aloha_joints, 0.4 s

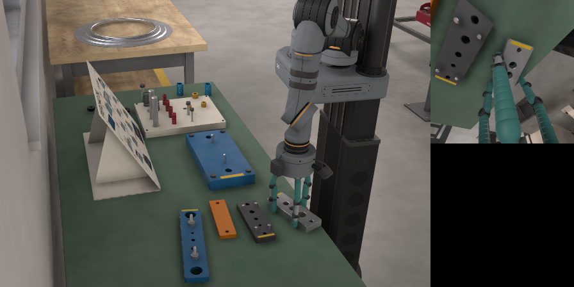R joints -97 46 57 118 -3 7 57, 241 399 14, 0 -1 -100, -11 -99 1, 79. Torso joints 854. Base. Camera 685 1518 879, -18 -86 -48, -98 20 1
[-1.686, 0.798, 0.995, 2.055, -0.054, 0.114, 0.992, 0.62, 0.854, 0.000, 0.000, 0.000]

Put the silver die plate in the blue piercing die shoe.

[-1.678, 0.795, 0.938, 2.095, -0.057, 0.131, 0.955, 0.54, 0.854, 0.000, 0.000, 0.000]
